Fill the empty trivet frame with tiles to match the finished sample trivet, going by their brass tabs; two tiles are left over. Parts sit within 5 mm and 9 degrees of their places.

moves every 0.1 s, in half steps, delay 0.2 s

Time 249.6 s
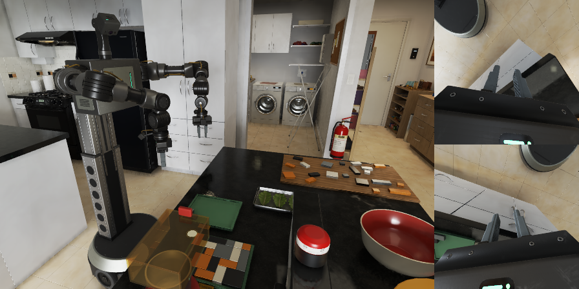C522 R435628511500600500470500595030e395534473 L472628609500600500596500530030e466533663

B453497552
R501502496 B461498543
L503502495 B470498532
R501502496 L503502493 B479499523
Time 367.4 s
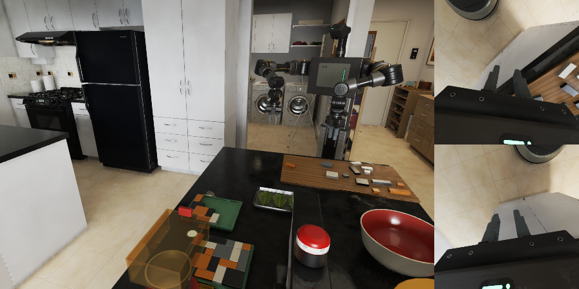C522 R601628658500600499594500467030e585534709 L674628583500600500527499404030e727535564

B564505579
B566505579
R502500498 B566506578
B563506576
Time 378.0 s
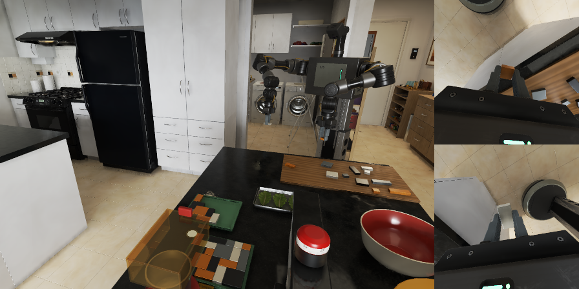C522 R591628666500600500556500583025e581525716 L655628583500600500536500407025e705535559

L496500501 B554497436
B558496433
B563496429
B566495425
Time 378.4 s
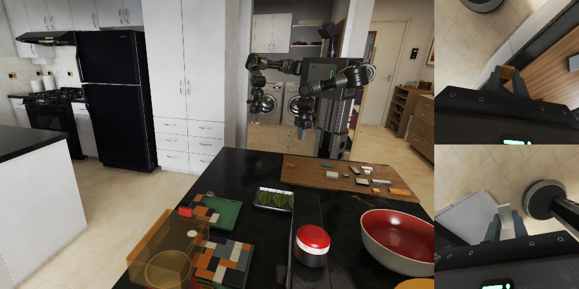C522 R570628676500600500569500573025e568525728 L620628584500600500521500402025e666535553

R498500502 L498500502 B568495423
B569494421
B572494420
B572494420
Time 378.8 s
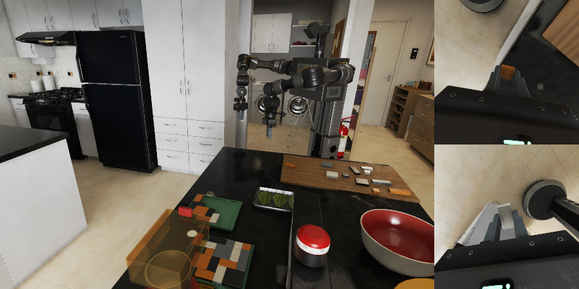C522 R541628699500600500584500554025e551525752 L567629597500600500496500400025e597535557

B573494421
B572494422
B570494424
L502498502 B569495425
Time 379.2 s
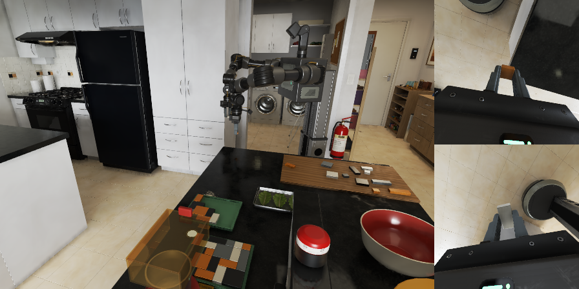C522 R521628724500600500594500535025e543525770 L526629619500600500475500403025e553535571

B566495428
B564495430
B560495433
B556496440
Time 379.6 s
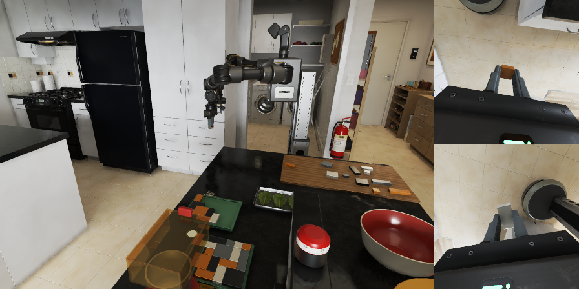C522 R505628758500600500599500510025e538525800 L483629655500600500452500412025e492535606

B551496445
R504498497 L504498497 B546497450
B541497456
R502498498 B535498464
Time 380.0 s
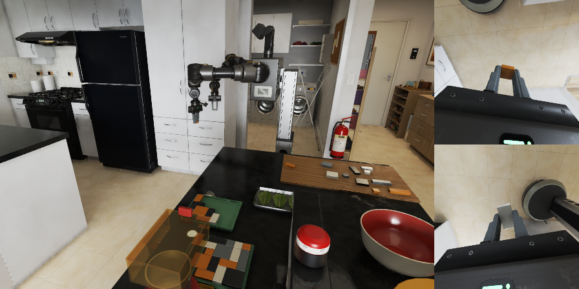C522 R499629782500600500600500494025e538525815 L461629684500600500438500421025e467535628

B528498471
L503498495 B522499478
B516499485
R501496494 L503496493 B509499492
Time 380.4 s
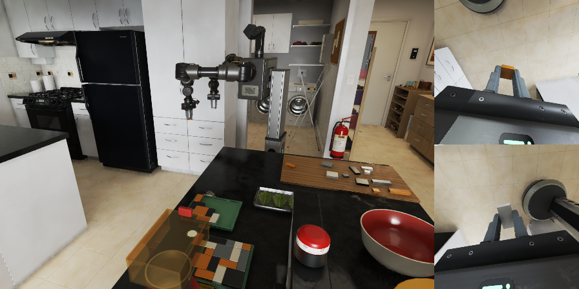C522 R497629800500600500598500482025e540525828 L447629707500600500429500429025e447535651

hold
R501498496 B503499502
B507499506
B511499512
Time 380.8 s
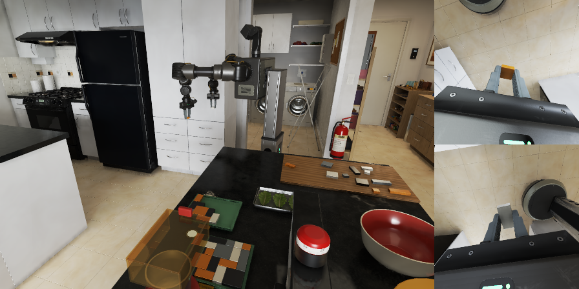C522 R496628804500600500598500480025e539525831 L444629712500600500427500431025e441535657

B515499519
B520500526
R496500499500498500500 L498502498 B524500532
B528500539
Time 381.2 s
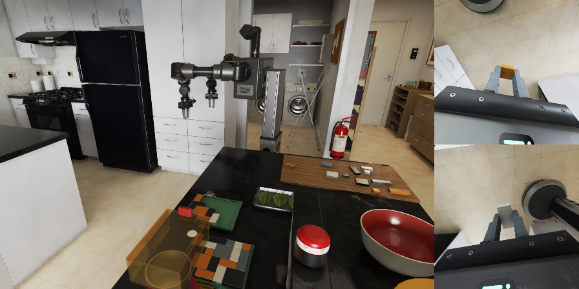C522 R489628804500600500598500482025e529525833 L439628711500600500429500429025e437535655

L499502496 B531501544
B535501551
R498500498 B540502555
B543503558
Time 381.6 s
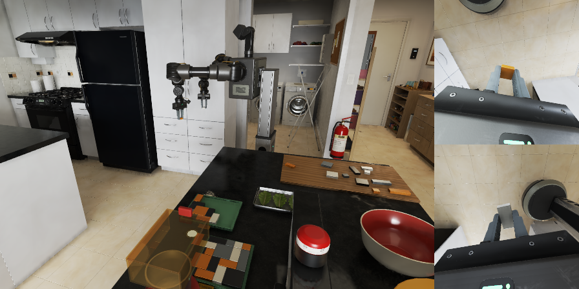C522 R468628800500600500600500492025e503525832 L428628703500600500436500423025e430535646

B547503563
L497500496 B550504564
B554504567
R498500498 B556505569
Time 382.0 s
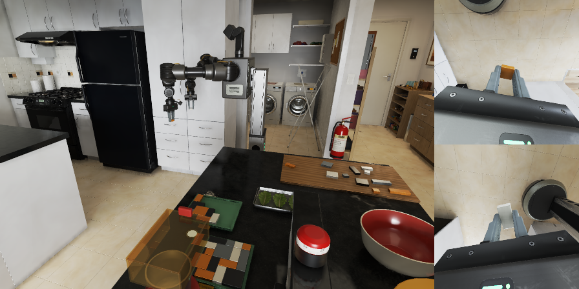C522 R441628791500600500600500505025e476525829 L414629690500600500447500415025e425535635

B559505570
B562506573
B563506573
B566506576
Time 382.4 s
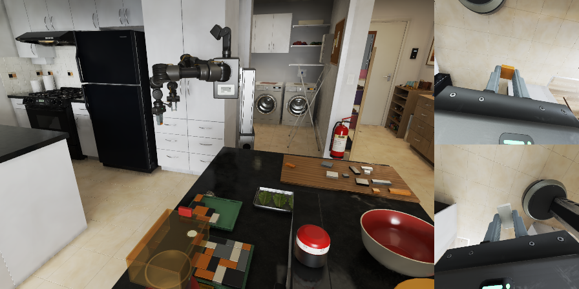C522 R399628769500600500596500527025e419525810 L394628664500600500466500406025e417535610

B568506575
B570507577
B571507579
B572507579
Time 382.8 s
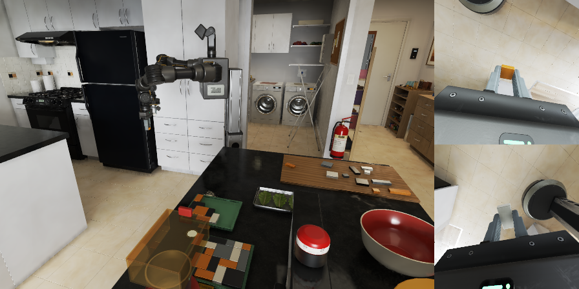C522 R361628737500600500588500548025e371525781 L381628634500600500489500401025e415535586

B573507579
B574507580
B574507580
B573507580
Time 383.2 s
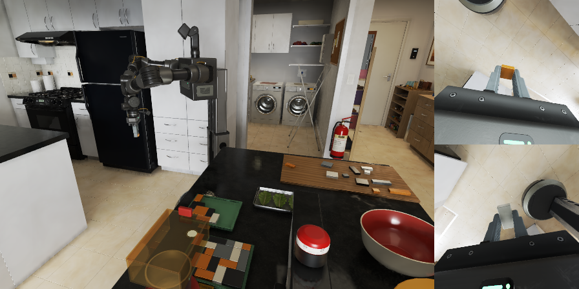C522 R329628693500600500573500568025e327525738 L373628598500600500513500401025e418535560

B574507581
B574507581
R504498497 B573506579
L504500499 B573506578
